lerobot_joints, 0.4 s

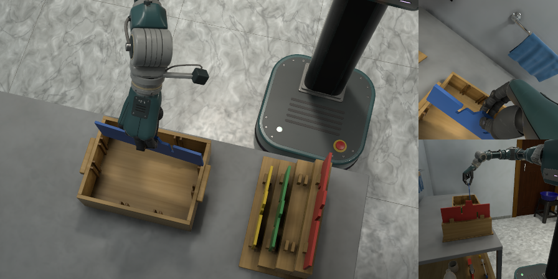R joints 118 85 -120 108 75 -54 29, 515 -383 222, -1 1 -100, 100 0 -1, 1, tips 15 40 124, 24 57 125, 6 56 126, -10 43 56, -22 42 51. Torso joints 698. Base. Camera 853 -152 1319, -31 -10 -94, -29 96 0
{"j1.pos": 118.4, "j2.pos": 84.5, "j3.pos": -120.0, "j4.pos": 108.4, "j5.pos": 75.5, "j6.pos": -54.1, "j7.pos": 28.6, "grip.pos": 1, "thumb_x.pos": 15.3, "thumb_y.pos": 39.9, "thumb_z.pos": 124.3, "index_x.pos": 23.6, "index_y.pos": 56.6, "index_z.pos": 124.9, "middle_x.pos": 5.9, "middle_y.pos": 55.9, "middle_z.pos": 125.7, "ring_x.pos": -10.0, "ring_y.pos": 43.0, "ring_z.pos": 55.7, "little_x.pos": -22.0, "little_y.pos": 41.9, "little_z.pos": 50.6, "t1.pos": 698.0, "forward.pos": 0.0, "left.pos": 0.0, "turn_left.pos": 0.0}

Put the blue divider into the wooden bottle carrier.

{"j1.pos": 117.3, "j2.pos": 85.5, "j3.pos": -120.8, "j4.pos": 106.8, "j5.pos": 77.6, "j6.pos": -51.3, "j7.pos": 23.2, "grip.pos": 0, "thumb_x.pos": 16.9, "thumb_y.pos": 53.0, "thumb_z.pos": 120.0, "index_x.pos": 22.4, "index_y.pos": 50.4, "index_z.pos": 122.5, "middle_x.pos": 5.8, "middle_y.pos": 48.1, "middle_z.pos": 121.7, "ring_x.pos": -10.2, "ring_y.pos": 43.3, "ring_z.pos": 55.6, "little_x.pos": -21.3, "little_y.pos": 41.1, "little_z.pos": 51.0, "t1.pos": 698.1, "forward.pos": 0.0, "left.pos": -0.1, "turn_left.pos": 0.0}
